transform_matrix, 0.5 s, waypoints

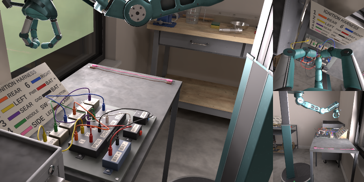R 706 55 1110, 13 9 -99, -49 -86 -14, 14, tips 0 -16 136, 13 7 136, -13 8 136. Base. Camera 494 888 1397, -11 -88 -46, -99 9 6
matrix: 0.861 -0.493 0.127 0.706 -0.504 -0.859 0.086 0.055 0.066 -0.138 -0.988 1.110; gripper: 0.014; thumb: 0.000 -0.016 0.136; index: 0.013 0.007 0.136; middle: -0.013 0.008 0.136
base: 0.000 0.000 0.000

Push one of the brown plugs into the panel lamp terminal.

matrix: 0.825 -0.020 0.565 0.678 0.207 -0.919 -0.335 -0.081 0.526 0.393 -0.754 1.069; index: 0.014 0.007 0.136; middle: -0.014 0.007 0.136
